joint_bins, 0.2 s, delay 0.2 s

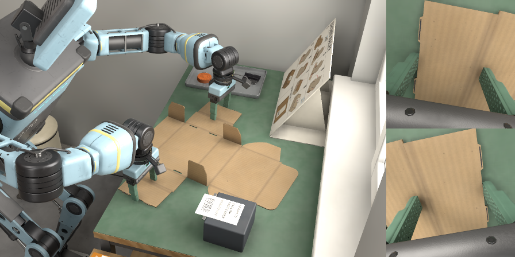R joints 136 22 -106 102 -83 72 -91, 496 -47 16, 2 7 -100, -19 -98 -7, 82. L joints 107 55 -67 81 82 -97 13, 581 398 15, -1 -5 -100, -20 -98 6, 81. Torso joints 285. Base. Camera 980 -960 1046, -27 74 -62, 93 36 2

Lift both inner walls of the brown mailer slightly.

128 134 140 130 133 120 124 186 128 128 128 127 128 128 128 186 128 128 128 128
